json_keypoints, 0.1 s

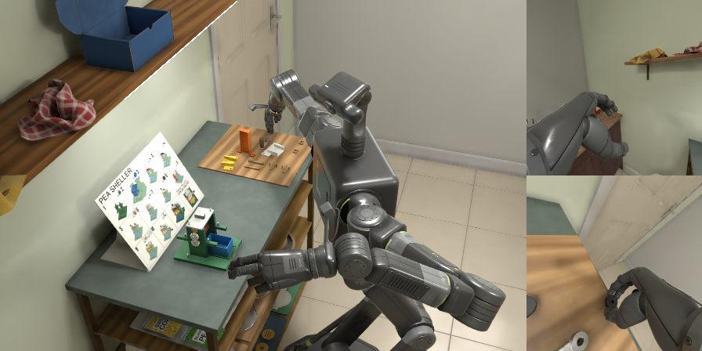R 80 -885 25, 0 0 -100, 1 -100 0, 22, tips 15 27 124, 24 63 125, 6 64 126, -10 40 66, -21 39 59. L 333 418 509, 61 -45 -66, -80 -35 -50, 61, tips 15 -8 124, 24 -85 125, 6 -85 125, -10 -40 66, -21 -39 59. Base. Camera 406 1268 1382, -11 -80 -59, -99 16 -3
{"right": {"points": [80.4, -885.9, 145.4, 80.2, -864.5, 25.5, 80.7, -906.2, 25.3], "thumb": [15.2, 26.8, 124.4], "index": [23.8, 63.0, 125.4], "middle": [6.4, 64.0, 125.6], "ring": [-9.7, 40.0, 65.7], "little": [-21.0, 38.6, 59.2]}, "left": {"points": [260.4, 472.3, 587.2, 300.7, 404.1, 488.3, 365.5, 432.3, 528.9], "thumb": [14.8, -8.3, 124.4], "index": [23.9, -84.7, 125.4], "middle": [6.1, -84.7, 125.3], "ring": [-9.8, -40.0, 65.8], "little": [-21.5, -39.5, 59.5]}, "base": [0.0, 0.0, 0.000]}

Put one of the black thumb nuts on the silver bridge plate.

{"right": {"points": [80.5, -885.9, 145.2, 80.3, -865.7, 25.3, 80.8, -905.0, 25.1], "thumb": [15.2, 28.9, 123.9], "index": [23.7, 59.4, 125.2], "middle": [6.4, 63.3, 125.0], "ring": [-9.8, 39.3, 66.2], "little": [-20.6, 38.6, 59.3]}, "left": {"points": [260.4, 472.3, 587.2, 300.7, 403.9, 488.3, 365.6, 432.2, 528.9], "thumb": [14.9, -8.1, 124.3], "index": [23.8, -84.9, 125.4], "middle": [6.0, -84.9, 125.3], "ring": [-9.8, -40.0, 65.9], "little": [-21.3, -39.5, 59.5]}}
